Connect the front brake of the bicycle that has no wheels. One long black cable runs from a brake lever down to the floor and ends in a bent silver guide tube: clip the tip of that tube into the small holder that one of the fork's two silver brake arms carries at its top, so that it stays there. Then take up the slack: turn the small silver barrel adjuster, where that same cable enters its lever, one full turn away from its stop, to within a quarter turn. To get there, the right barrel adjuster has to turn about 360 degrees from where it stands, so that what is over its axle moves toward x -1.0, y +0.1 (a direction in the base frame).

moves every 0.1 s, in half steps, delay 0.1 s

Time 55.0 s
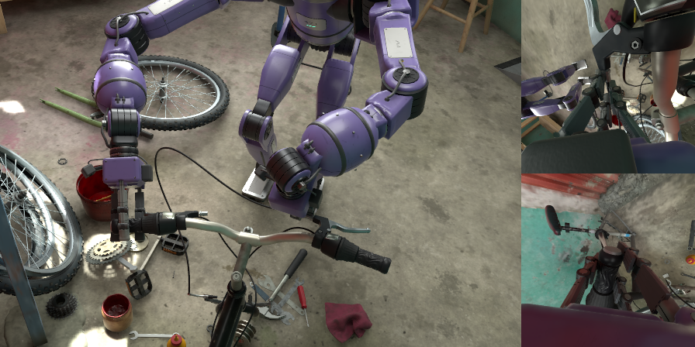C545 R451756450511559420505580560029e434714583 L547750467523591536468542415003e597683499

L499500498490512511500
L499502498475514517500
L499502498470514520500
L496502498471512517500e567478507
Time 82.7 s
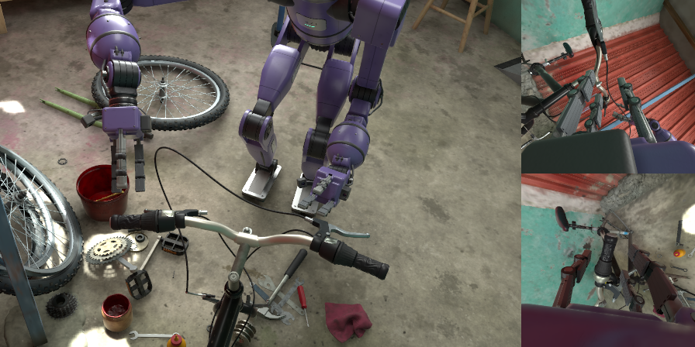C545 R448738473511559420504580559064e422697604 L563768495460454421516411543039e614772620

hold
hold
hold
R500500500
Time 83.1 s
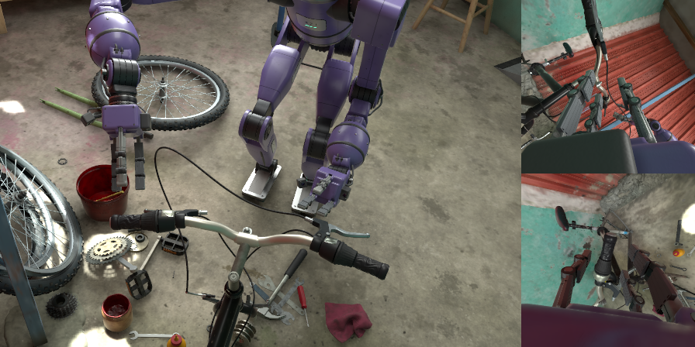C545 R448738474511559420504580560064e421696605 L563768495460454421516411543039e614773620

hold
hold
hold
hold
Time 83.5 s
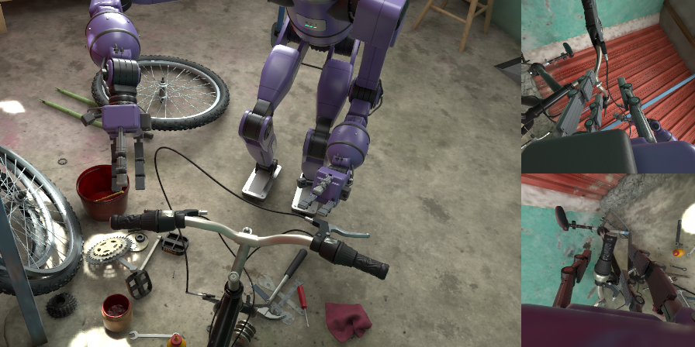C545 R448738474511559420504580560064e421696605 L563768495460454421516411543039e614773620

done
